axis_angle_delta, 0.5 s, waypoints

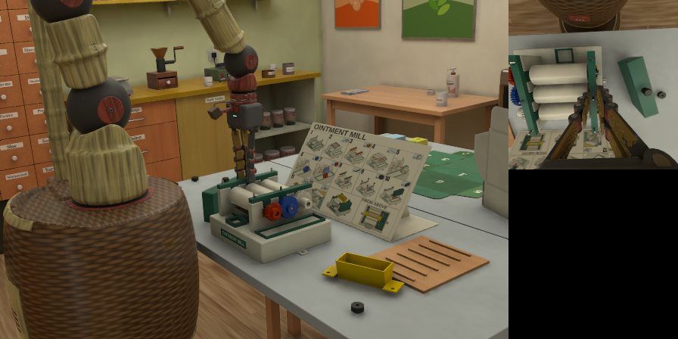R 386 50 857, 0 0 -100, -9 100 0, 15. Base. Camera -219 -1152 1254, 44 85 -28, 88 -47 -6

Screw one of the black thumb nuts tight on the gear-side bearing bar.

position: 0.0 -0.1 1.0; rotation: -0.05 -1.00 0.00 0.6; gripper: 2.4
base: 0.0 0.0 0.0
